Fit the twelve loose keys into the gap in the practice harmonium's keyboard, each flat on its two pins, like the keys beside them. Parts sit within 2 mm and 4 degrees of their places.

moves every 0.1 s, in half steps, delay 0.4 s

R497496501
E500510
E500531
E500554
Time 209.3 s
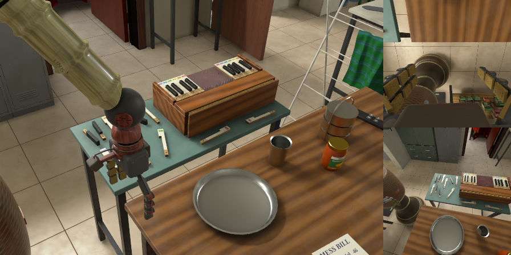C540 R470682402499600500560500420132e400535397

E500564
E500551
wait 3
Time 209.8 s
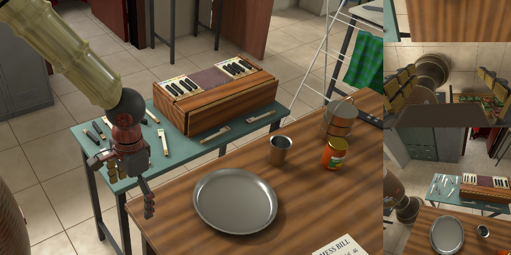C540 R471682402499600500560501420132e400535397

hold
hold
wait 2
B500502499
B500507496
B499513491
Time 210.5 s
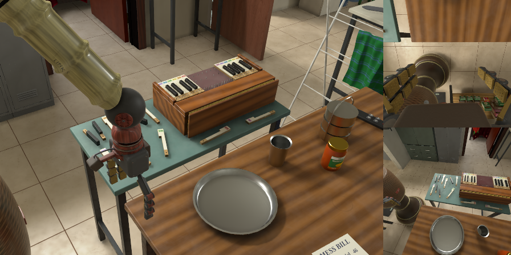C540 R471682402499600500560501420132e400535397

B499519487
R495496502 B499526483
B500532479
B499538475
B499543472
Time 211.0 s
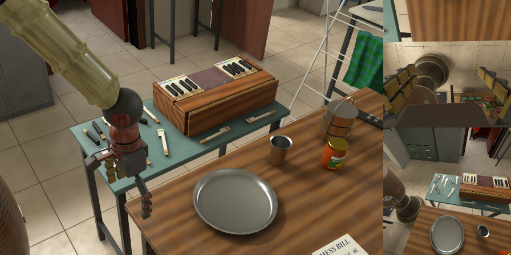C540 R468682403499600500559501419132e397535400

B499548468
B500552465
B500557463
B499560461
B499564458
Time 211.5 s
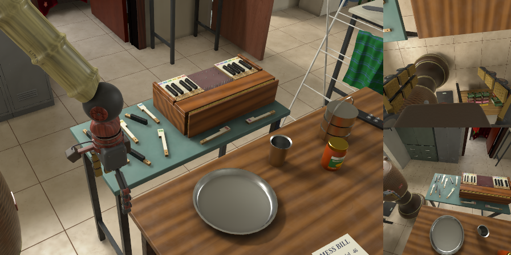C540 R457682408499600500552501414132e388535409

B500566456
B500569455
B500570454
B500571453
B500572453
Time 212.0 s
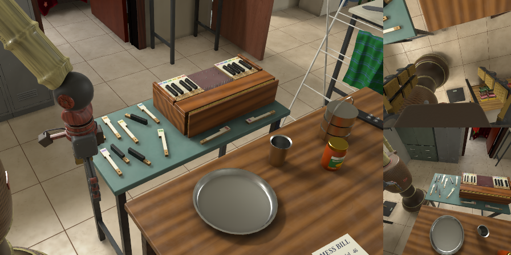C540 R440682417499600500538501408132e372535428

B500572453
B500571453
B500569454
B499568455
B499566457
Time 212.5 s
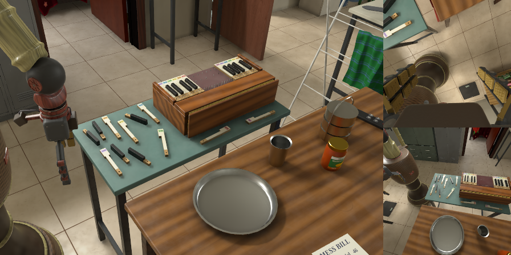C540 R422682432499600501522501402132e357535453

B500563459
B500559461
B499555463
B499551466
B499546470
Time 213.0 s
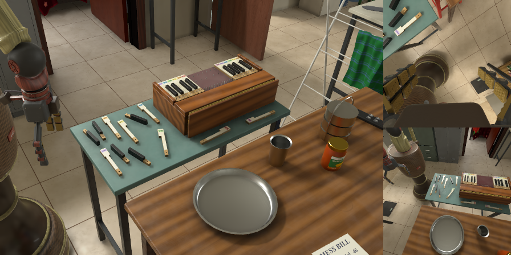C540 R406682449499600501505501400132e346535481

B499541473
B500535477
B500529481
B499523484
B499518488
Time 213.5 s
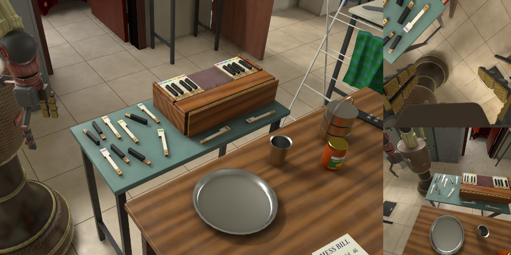C540 R397682463499600501492500400132e341535504

B500511493
B500505497
B500504497
B502508495
B504514491
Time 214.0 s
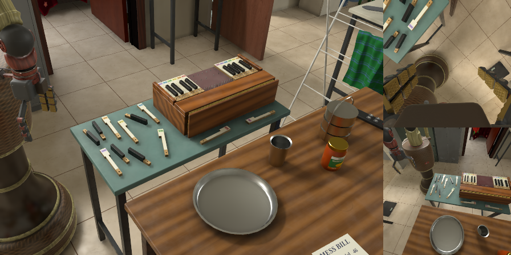C540 R393682470499600500486500401132e340535516

B505521486
B506527481
B508533478
B510538474
B511544470
